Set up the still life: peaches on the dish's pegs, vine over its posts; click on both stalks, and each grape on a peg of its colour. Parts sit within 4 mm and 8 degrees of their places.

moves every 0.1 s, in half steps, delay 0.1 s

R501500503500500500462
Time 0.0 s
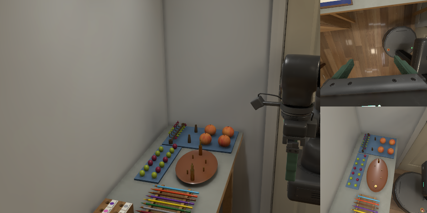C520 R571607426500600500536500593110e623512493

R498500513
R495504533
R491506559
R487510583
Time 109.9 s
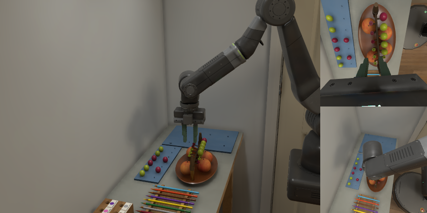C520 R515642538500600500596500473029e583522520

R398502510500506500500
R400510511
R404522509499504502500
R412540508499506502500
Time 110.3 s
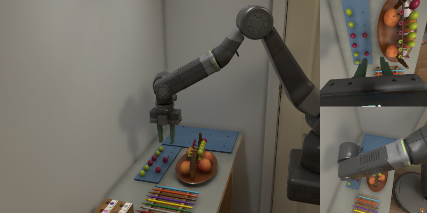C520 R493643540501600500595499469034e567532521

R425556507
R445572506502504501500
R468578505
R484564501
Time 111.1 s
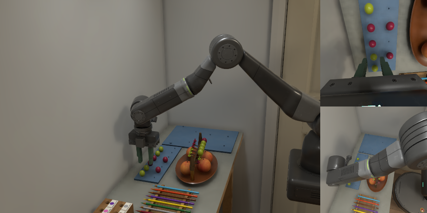C520 R474665542500600500594500466034e548553522

hold
R503512499
R503528499
R502534501
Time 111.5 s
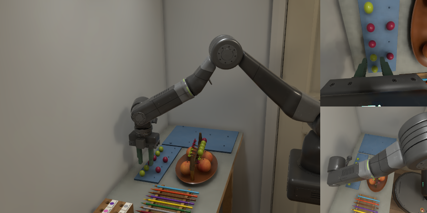C520 R474667542500600500594500466034e547554522

R502528501
hold
R503502499
hold
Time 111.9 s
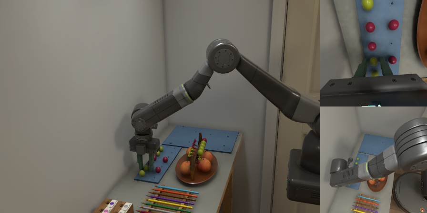C520 R474672542500600500594500466034e545557522

R502500501499500502466
hold
hold
hold
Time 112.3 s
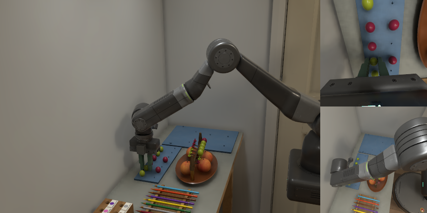C520 R474672542500600500594500466021e545557522

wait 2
R503486499
R503468499
R507442500
R513420499
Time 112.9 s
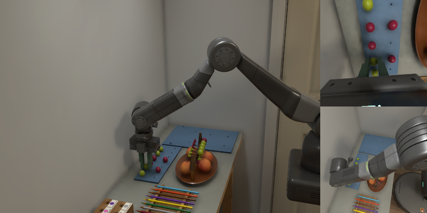C520 R474669542500600500594500466020e547555522

R529408496500498500500
R548410490501496498500
R568424486501494498500
R585444483498494499500
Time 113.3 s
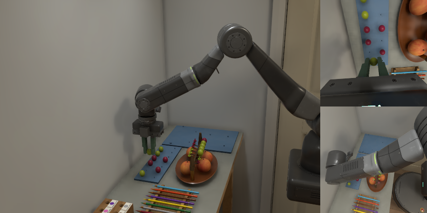C520 R480652541499600500594501467020e556543521

R597464479498494499500
R602482478500494500500
R605492478
R605498478500496500500
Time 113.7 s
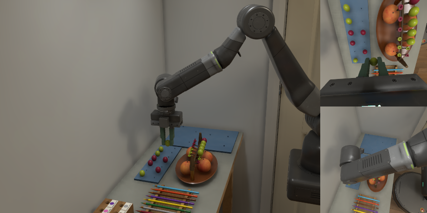C520 R499643536499600500596501471020e572529519

R600500479498496499500
R591504480499496497500
R569510484
R543518491500498500500
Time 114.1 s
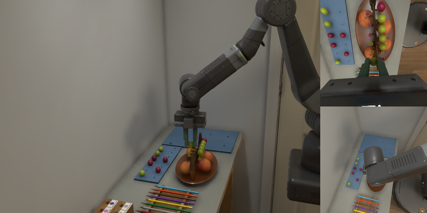C520 R520643532500600500597500474020e585520517

R519526496
R508532498
R503528499
R502514501
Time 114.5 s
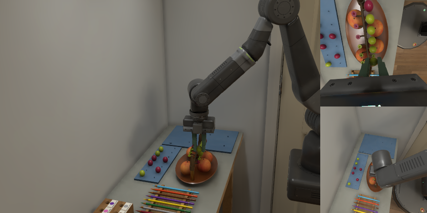C520 R526649531500600500597500475020e585520516

hold
hold
hold
R501504498
R501510498
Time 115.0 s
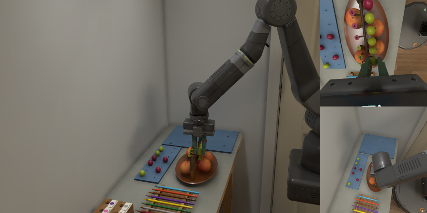C520 R526651531500600500597500475020e584521516

R503512499
R502512501
R502512501
R502514501
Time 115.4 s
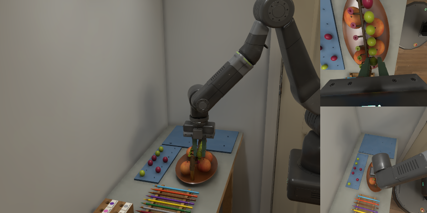C520 R526653530500600500597500475020e582522516

R503516499
R500520500
R500522500
hold
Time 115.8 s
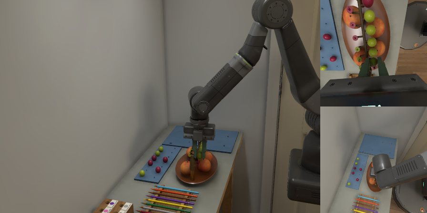C520 R526655530499600500597500475021e581523516

hold
R500508500
R500500500500500500510
R502498501500500500507
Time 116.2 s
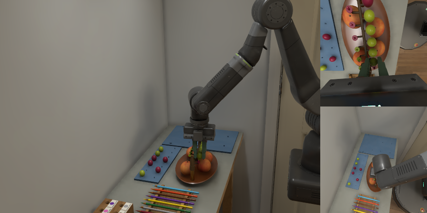C520 R526655530500600500597500475020e581523516

R502498501
hold
R500494500
R502478501
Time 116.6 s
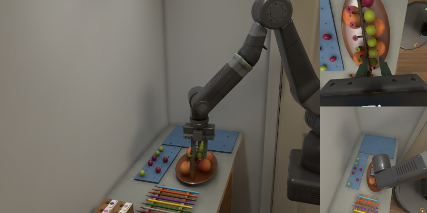C520 R526655531500600500597500475028e581523516

R502460501
R497446501
R487444501500502500500
R467458506
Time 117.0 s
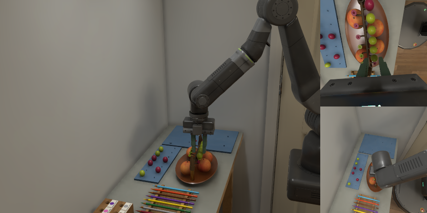C520 R525648531500600500597500475027e586520516

R446478511500504500507
R422492514500504500500
R407498516500506500500
R401508517500506500500
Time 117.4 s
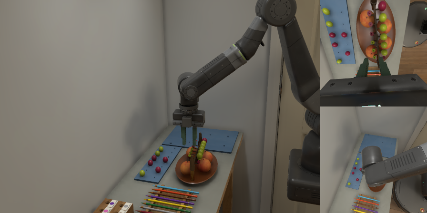C520 R514642532500600500596500472027e582522517

R403518518500506500500
R417538515500506500500
R433556512502506501500
R453572509501506503500
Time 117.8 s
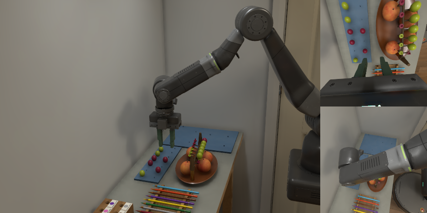C520 R494646536501600500595499468034e566533519

R471580507
R488568504
R497546501
R501522498
